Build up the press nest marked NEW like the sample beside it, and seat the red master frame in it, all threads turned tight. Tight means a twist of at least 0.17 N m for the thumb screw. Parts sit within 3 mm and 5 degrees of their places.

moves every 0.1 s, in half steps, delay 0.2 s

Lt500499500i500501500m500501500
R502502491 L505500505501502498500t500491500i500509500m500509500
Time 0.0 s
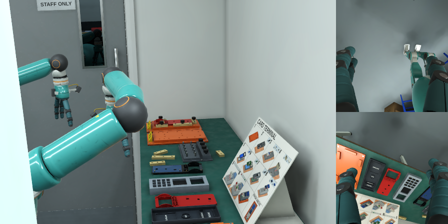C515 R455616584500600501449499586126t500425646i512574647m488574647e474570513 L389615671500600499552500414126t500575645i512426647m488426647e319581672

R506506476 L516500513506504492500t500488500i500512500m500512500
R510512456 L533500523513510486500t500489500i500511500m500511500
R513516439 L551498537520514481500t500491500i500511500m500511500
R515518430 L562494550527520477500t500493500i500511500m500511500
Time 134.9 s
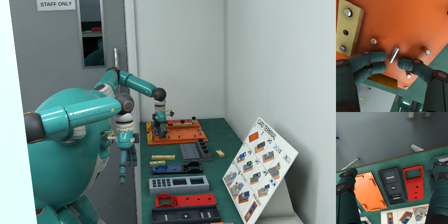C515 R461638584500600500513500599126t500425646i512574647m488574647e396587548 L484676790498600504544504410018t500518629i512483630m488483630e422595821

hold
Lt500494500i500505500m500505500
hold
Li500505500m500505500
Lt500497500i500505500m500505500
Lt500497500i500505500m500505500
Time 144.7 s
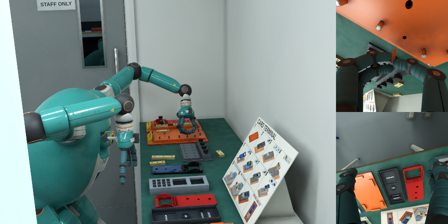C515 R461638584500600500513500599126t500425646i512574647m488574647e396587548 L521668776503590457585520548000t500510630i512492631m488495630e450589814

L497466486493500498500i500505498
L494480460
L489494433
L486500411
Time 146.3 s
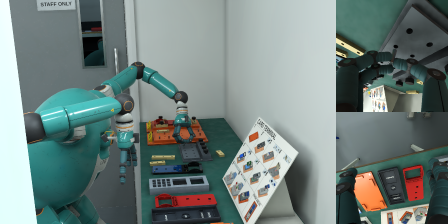C515 R461638584500600500513500599126t500425646i512574647m488574647e396587548 L515671745504588452585522548000t500510630i512492631m488496629e457588810

hold
L499500502498500500500t500496498
L498502507
L499504504499500502500
L502504500
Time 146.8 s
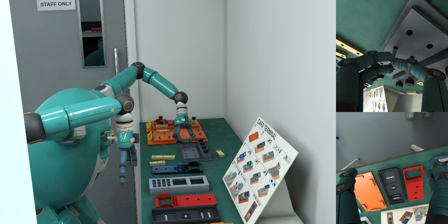C515 R461638584500600500513500599126t500425646i512574647m488574647e396587548 L515672745504588452585522547000t500510630i512492631m488496629e457588810

L503504495
L501504496
L500506498
L500506500
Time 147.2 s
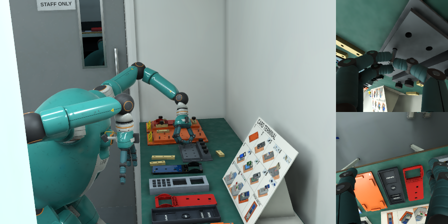C515 R461638584500600500513500599126t500425646i512574647m488574647e396587548 L515672745503587451585523547000t500510630i512492631m488496629e458588810

L502506500
L502504500
L500502500
hold
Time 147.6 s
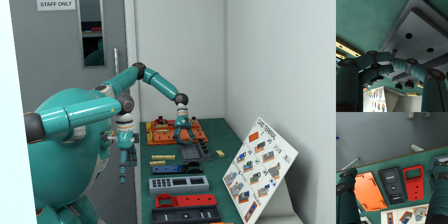C515 R461638584500600500513500599126t500425646i512574647m488574647e396587548 L516674745503587452585523547000t500510630i512492631m488496629e458589810

hold
L500502500
L500506500
L500506500
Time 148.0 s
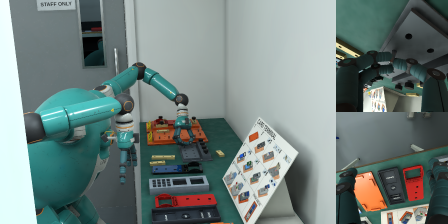C515 R461638584500600500513500599126t500425646i512574647m488574647e396587548 L516674745503587451585523547000t500510630i512492631m488496629e459589810

L500504500
hold
hold
hold
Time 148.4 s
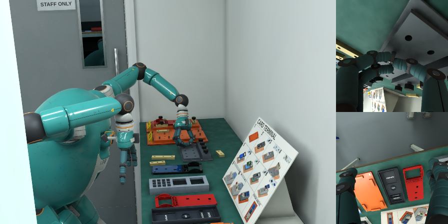C515 R461638584500600500513500599126t500425646i512574647m488574647e396587548 L516675745503587452585523547000t500510630i512492631m488496629e459589809

Lt500499499i500503498
Lt500501500i500501500
Lt500502500i500498500m500498500
Lt500503500i500497500m500497500
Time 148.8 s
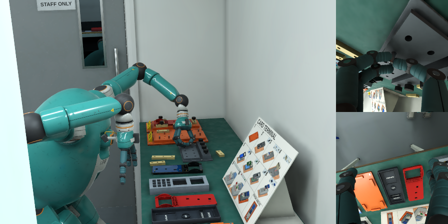C515 R461638584500600500513500599126t500425646i512574647m488574647e396587548 L516675745503587452585523547000t500510630i512492631m488496629e459589809

Lt500504500i500495500m500495500
Lt500507500i500492500m500490501
Lm500490501
Lt500504499i500496499
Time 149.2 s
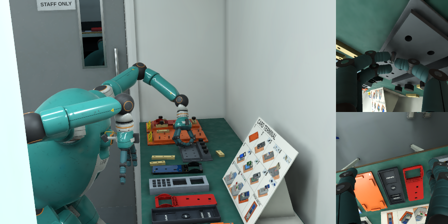C515 R461638584500600500513500599126t500425646i512574647m488574647e396587548 L516675745503587452585523547008t500515630i512487631m488491629e459589809

hold
hold
hold
hold
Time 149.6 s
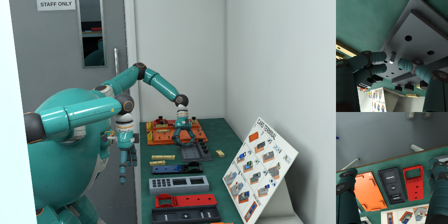C515 R461638584500600500513500599126t500425646i512574647m488574647e396587548 L516675745503587452585523547018t500518629i512483631m488484630e459589809

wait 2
L499486504
L499472511
L500462515
L500462515502504500500
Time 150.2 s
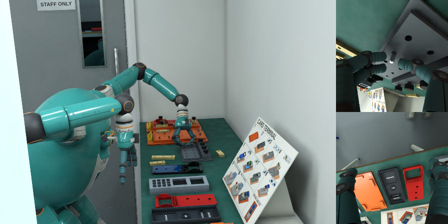C515 R461638584500600500513500599126t500425646i512574647m488574647e396587548 L515674745503587452585523547018t500518629i512483630m488484630e458589810

L500472508504516499500
L500486502506530500500
L502494500511542501500
L504494499512550499500e542486471
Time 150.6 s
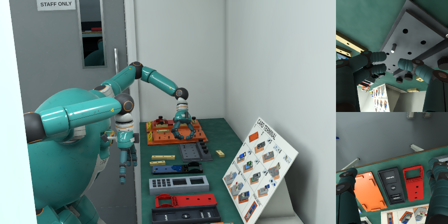C515 R461638584500600500513500599126t500425646i512574647m488574647e396587548 L515666748500588453589522541018t500518629i512483630m488483630e457587810

L503494497514556497500
L501492496513556495500
L501494498513556495500
L501494498513558493500
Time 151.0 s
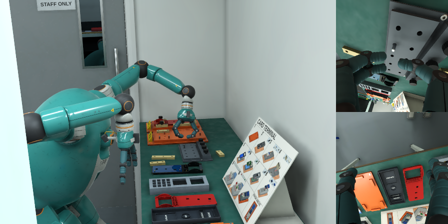C515 R461638584500600500513500599126t500425646i512574647m488574647e396587548 L515665748487592462598519511018t500518629i512483630m488483630e463585806

L501494498512558491500
L500494498512556489500
L499494496510556489500e516488481
L499494496507558488500
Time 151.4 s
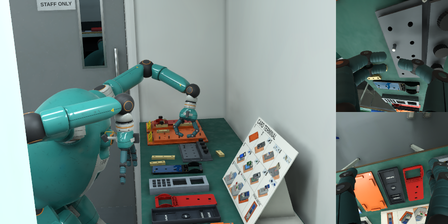C515 R461638584500600500513500599126t500425646i512574647m488574647e396587548 L516663748479596481593514466018t500518629i512483630m488483630e471584799

L500492498505558486500
L498494499505558486500
L498492499505558486500
L498494499502558485500
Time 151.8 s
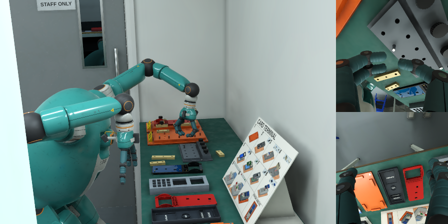C515 R461638584500600500513500599126t500425646i512574647m488574647e396587548 L515662748483598494571508430018t500518629i512483630m488483630e472582798

L500494500498556486500e487492507
L500494500498556486500
L498492500499548488500
L498494500498540490500
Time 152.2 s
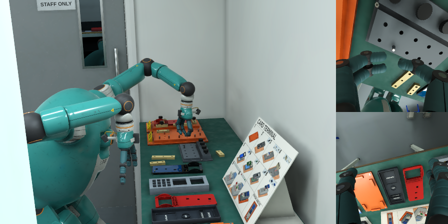C515 R461638584500600500513500599126t500425646i512574647m488574647e396587548 L515661748491600500540504409018t500518629i512483630m488483630e471582798

L500498500497528495500
L500500500497518497500
hold
hold
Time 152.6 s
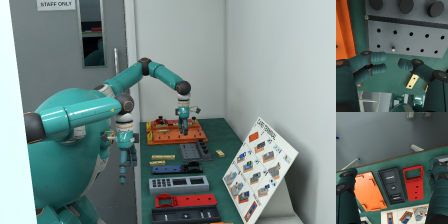C515 R461638584500600500513500599126t500425646i512574647m488574647e396587548 L515660748499600500511500401018t500518629i512483630m488483630e468582801

Lt500500501i500499501m500499501
Lt500506507i500493507m500493507
Lt500522516i500476516m500476516
Lt500541517i500456517m500456517
Lt500547510i500451509m500451509
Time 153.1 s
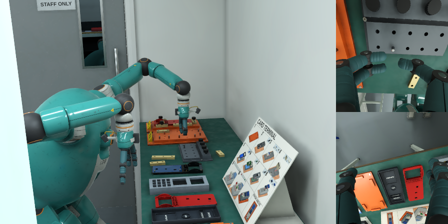C515 R461638584500600500513500599126t500425646i512574647m488574647e396587548 L515660748500600500507500400020t500520631i512482632m488482632e468582801

Lt500536502
Lt500521497i500482497m500481497
hold
hold
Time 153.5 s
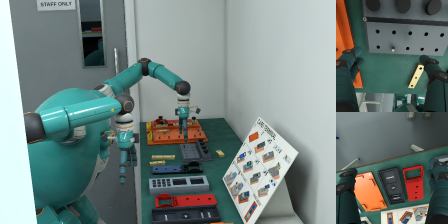C515 R461638584500600500513500599126t500425646i512574647m488574647e396587548 L515660748500600500508500400117t500567648i512433648m488433648e468582801

Lt500496500i500504500m500504500
Lt500487500i500512500m500513500
Li500512500
Lt500490500i500511500m500511500
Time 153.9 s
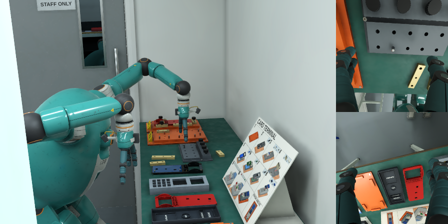C515 R461638584500600500513500599126t500425646i512574647m488574647e396587548 L515660748500600500508500400126t500573646i512429647m488429647e468582801

Lt500493500i500511500m500511500
Lt500495500i500511500m500512500
Lt500495500i500511500m500512500
Lt500494500i500511500m500512500
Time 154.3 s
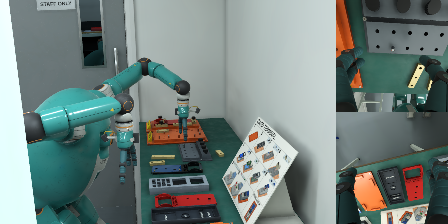C515 R461638584500600500513500599126t500425646i512574647m488574647e396587548 L515660748500600500508500400101t500560646i512442647m488442647e468582801

Lt500493500i500511500m500512500
Lt500492500i500511500m500512500
Lt500491500i500512500m500512500
Lt500491500i500512500m500512500
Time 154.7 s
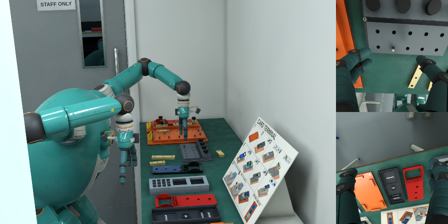C515 R461638584500600500513500599126t500425646i512574647m488574647e396587548 L515660748500600500508500400081t500553646i512455647m488456647e468582801

Lt500491500i500512500m500512500
Lt500491500i500512500m500512500
Lt500489500i500513500m500512500
Lt500488500i500512500m500511500
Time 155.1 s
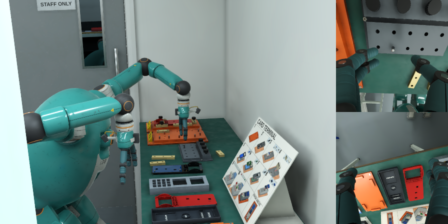C515 R461638584500600500513500599126t500425646i512574647m488574647e396587548 L515660748500600500508500400057t500543646i512469647m488470647e468582801

Lt500488500i500506500m500506500
Lt500487500i500505500m500504500
Lt500486500m500502500
Lt500497499i500505499m500504499
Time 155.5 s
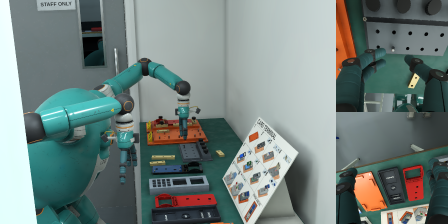C515 R461638584500600500513500599126t500425646i512574647m488574647e396587548 L515660748500600500508500400031t500530646i512482647m488482647e468582801

Lt500496500i500501500m500501500
Lt500497500
Lt500496500i500499500
hold
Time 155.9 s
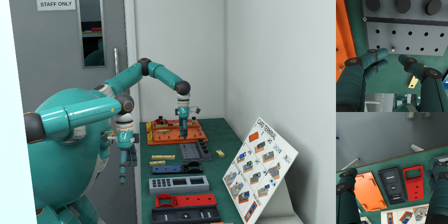C515 R461638584500600500513500599126t500425646i512574647m488574647e396587548 L515660748500600500508500400019t500521646i512485647m488485646e468582801

hold
hold
L498504499503506497500
L493508496506510492500
L490520492508512490500
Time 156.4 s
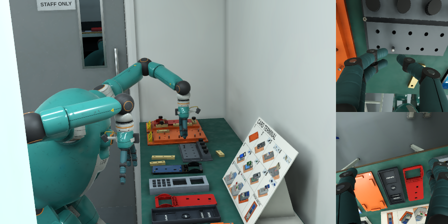C515 R461638584500600500513500599126t500425646i512574647m488574647e396587548 L515660748500600500507500400016t500517646i512484647m488485647e468582801

L490528492508512490500
L493526496507510494500
L498518499
L500510498
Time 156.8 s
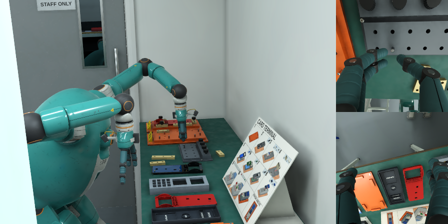C515 R461638584500600500513500599126t500425646i512574647m488574647e396587548 L514664747506600505499505400016t500517646i512484647m488485647e468582801

hold
hold
hold
L499512502
L499524504
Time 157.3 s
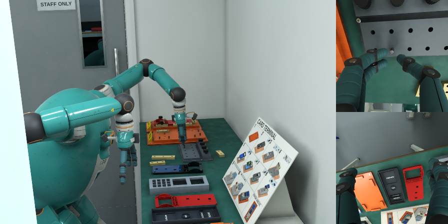C515 R461638584500600500513500599126t500425646i512574647m488574647e396587548 L513666746507600506497506400016t500517646i512484647m488485647e469583800

L499528502
L498524500498500499500
L498514500
L500504502500500500500
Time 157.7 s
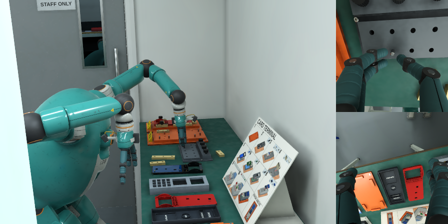C515 R461638584500600500513500599126t500425646i512574647m488574647e396587548 L513670747507600506497506400016t500517646i512484647m488485647e470584800

hold
hold
hold
L501500498t500495500i500504500m500505500
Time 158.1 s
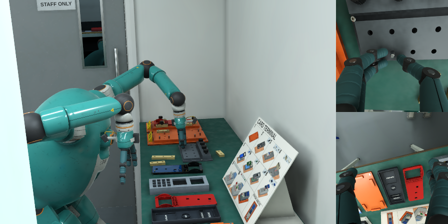C515 R461638584500600500513500599126t500425646i512574647m488574647e396587548 L513672747507600506497506400016t500517646i512484647m488485647e470585800

Lt500494500i500505500e503492495
Lt500494500i500505500m500506500
L500498500t500494500i500505500m500506500
Lt500494500i500505500m500506500
Lt500494500i500505500m500506500
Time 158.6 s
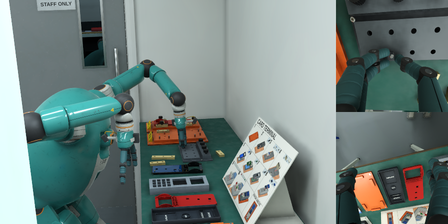C515 R461638584500600500513500599126t500425646i512574647m488574647e396587548 L513672747507600505497506400006t500512646i512488647m488489647e470584800

Lt500498499i500503499m500502499
Lt500495497i500505497m500502498
Lt500492495i500508496m500504497
hold
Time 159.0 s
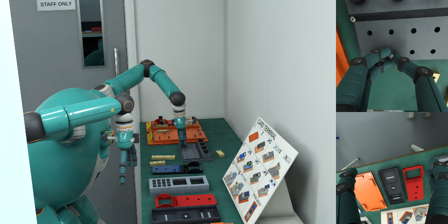C515 R461638584500600500513500599126t500425646i512574647m488574647e396587548 L513672747507600506497506400000t500508647i512490648m488495647e470584800

L500498500t500492496i500509496m500504498
L500486500t500493497m500503499
L500468500
L497450505
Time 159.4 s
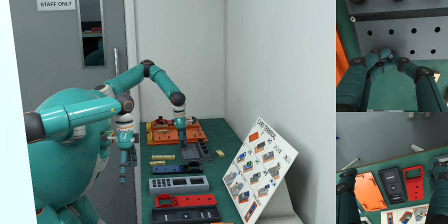C515 R461638584500600500513500599126t500425646i512574647m488574647e396587548 L513672747507600506497506400000t500507645i512490647m488497645e470584800

L493444512500498500500
L483458531502494500500
L472478553502490500500
L461492574502488500500
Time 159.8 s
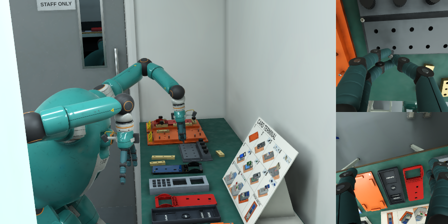C515 R461638584500600500513500599126t500425646i512574647m488574647e396587548 L512663748507600505498506400000t500507645i512490647m488498645e466582802

L454496586503486497500
L449500591503484497500
L448500589504482499500
L450500589504482499500e405536532
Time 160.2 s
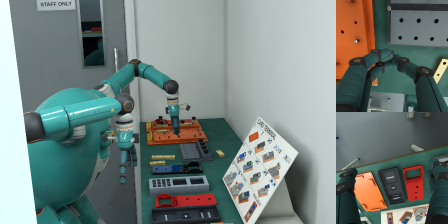C515 R461638584500600500513499599126t500425646i512574647m488574647e396587548 L504659762508599507507507400000t500507645i512490647m488498645e451585812

L454500586504484499500
L459500574502488500500
L466502560502490500500
L479516538502492500500
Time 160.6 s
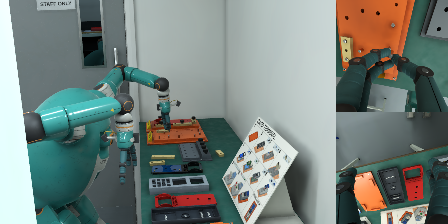C515 R461638584500600501513499599126t500425646i512574647m488574647e396587548 L494660781508599510519508402000t500507645i512490647m488498645e430593820

L489528521
L496530509
L499526502
hold
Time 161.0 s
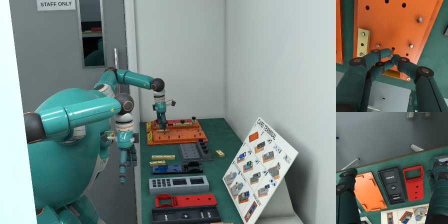C515 R461638584500600500513499599126t500425646i512574647m488574647e396587548 L489663791508599511525509403000t500507645i512490647m488498645e420595821

L500504500
hold
hold
L501504498500508502500
L503506495502516501500e506504500
